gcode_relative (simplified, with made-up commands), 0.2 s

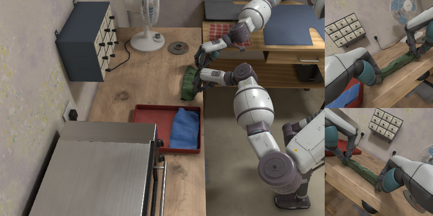R 644 -213 876, 39 18 -90, 88 19 43, 0, tips 17 51 153, 27 62 155, 6 64 156. L 651 -42 883, 39 -18 -90, -89 18 -42, 0, tips 15 -49 152, 26 -62 154, 6 -63 156. Base. Camera 700 984 1855, 9 -67 -74, -100 -9 -4

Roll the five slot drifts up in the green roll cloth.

T1 G91 G1 X10.9 Y-1.2 Z5.0 A0.2 B6.5 C0.4 S0.0
T2 G91 G1 X11.5 Y0.5 Z5.9 A-0.3 B6.3 C-0.4 S0.0
